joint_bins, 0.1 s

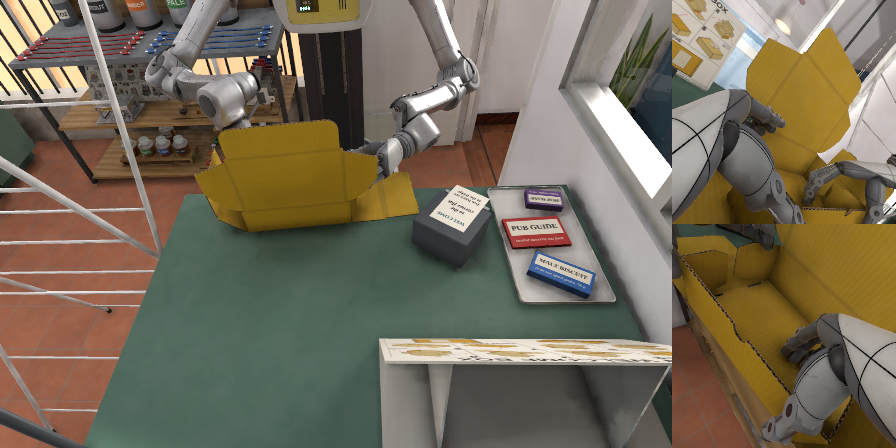R joints 48 38 -44 100 57 -74 30, 669 -114 26, -22 8 -97, 85 51 -15, 85, tips 10 0 134, 25 102 136, 7 99 134, -11 97 131. L joints 23 29 -27 102 72 -16 41, 685 61 88, 13 -98 -14, -96 -9 -25, 104, tips 7 21 129, 25 -111 135, 6 -113 135, -11 -117 131. Torso joints 634. Base. Camera 1401 107 690, -66 -7 -75, -3 100 -7

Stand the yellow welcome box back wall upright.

128 128 128 128 128 128 128 208 128 128 128 128 128 128 128 128 128 128 128 128 128 128 128 128 128 128 128 255 128 128 128 128 128 128 128 128 128 128 128 128 128 128 128 128
